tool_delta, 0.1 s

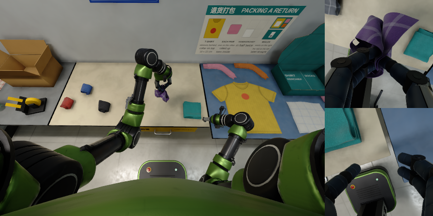R 310 774 305, 0 96 28, 96 8 -26, 55, tips 0 -36 145, 12 36 147, -12 36 147. L 4 598 446, 0 100 0, 98 0 22, 0, tips 0 6 147, 12 -5 148, -12 -7 148. Base. Head 0 62. Camera 1665, 0 88 47, 100 0 0

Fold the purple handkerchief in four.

R500500500500500500499t500500500i500500500m500500500 L500500500t500479489i500515493m500517492 B500500500 E501500
